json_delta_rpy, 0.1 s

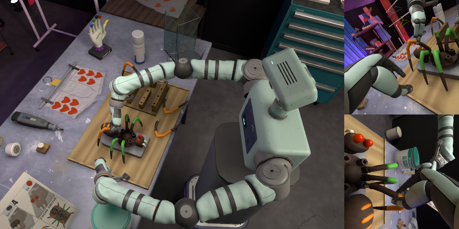R 642 -44 1136, 46 15 -87, -30 95 1, 3, tips 13 28 105, 13 49 106, 5 37 55. L 637 124 1124, -5 -40 -92, -63 73 -28, 12, tips 13 -22 104, 13 -57 106, 6 -37 62. Base. Camera 401 546 2173, -2 -55 -83, -100 -3 5

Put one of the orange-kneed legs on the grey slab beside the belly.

{"right": {"position": {"x": 0.9, "y": 1.1, "z": -2.0}, "grip": 0.00}}
